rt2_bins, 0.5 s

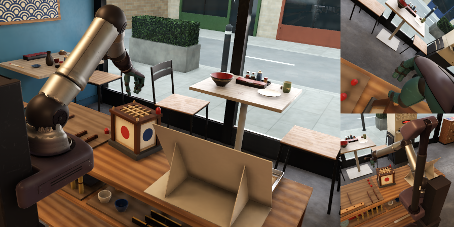R 674 200 1060, 0 -1 -100, 100 -7 0, 30, tips 15 24 124, 23 69 125, 6 69 125, -10 41 66, -21 39 60. Base. Camera -459 -744 1580, 77 50 -39, 56 -83 5

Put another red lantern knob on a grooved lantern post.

0 134 167 43 128 128 128 175 128 128 128 128 128 128 128 128 128 128 128 128 128 128 128 128 128 128
